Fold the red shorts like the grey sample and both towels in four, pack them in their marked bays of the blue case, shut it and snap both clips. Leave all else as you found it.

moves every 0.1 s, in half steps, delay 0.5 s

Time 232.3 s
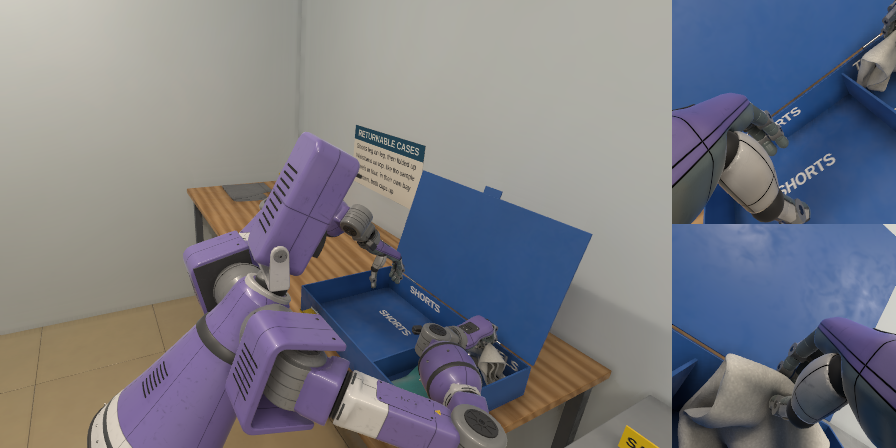C521 R610668483557575533565434537008t516539623i523562625m506560626r490543556e567645382 L547648522500600500411500455061t515491625i521415625m504415625r487414621e464612555

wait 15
R494498495
R487494491
R483494489
R483496491
R483498491
R483498491
R483502489498500500500
R485504489
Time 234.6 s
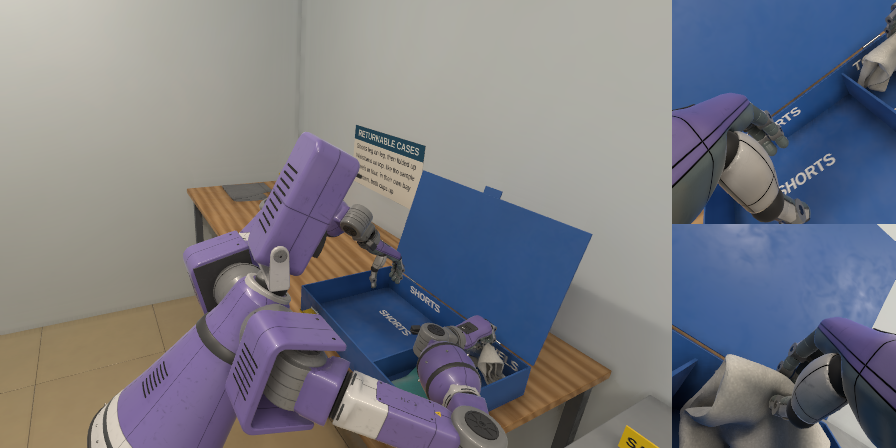C521 R609667482557575533565434537008t516538623i523562625m506560626r490543556e567645381 L547648522500600500411500455061t515491625i521415625m504415625r487414621e464612555

R485506491
R483508493500500502500
R483510491
R485510491e499496492
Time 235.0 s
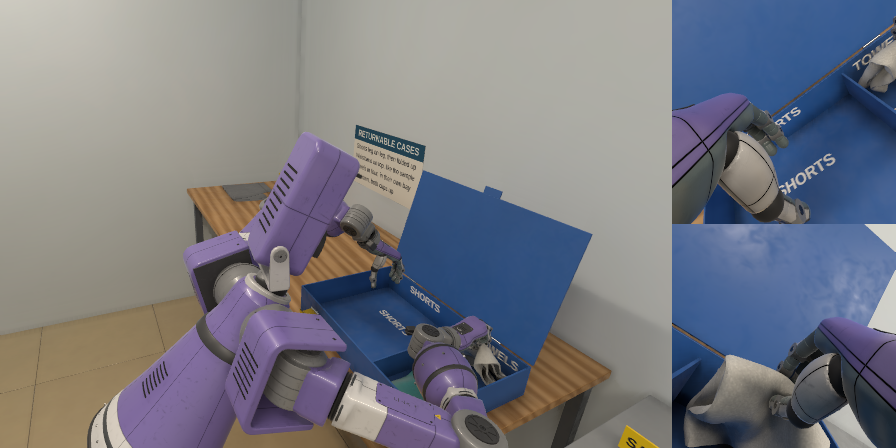C521 R605667480557575533565434537008t516538623i523562625m506560626r490543556e567645379 L547648522500600500411500455061t515491625i521415625m504415625r487414621e464612555

Re500496498
R498502498
R500500500498500502500
R500500500
